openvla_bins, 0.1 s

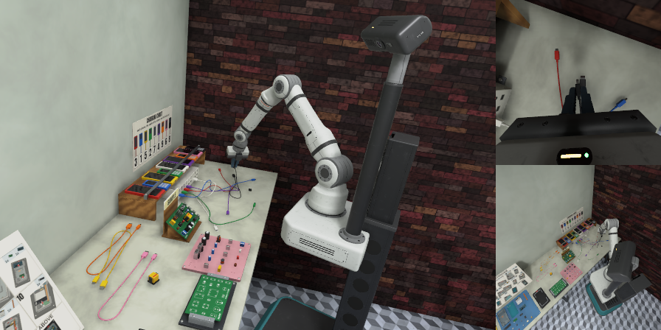R -75 0 1795, -22 70 68, 95 1 30, 9. Base. Camera 1549, 12 -92 -37

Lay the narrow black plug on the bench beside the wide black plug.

139 131 135 125 152 138 0 128 128 128
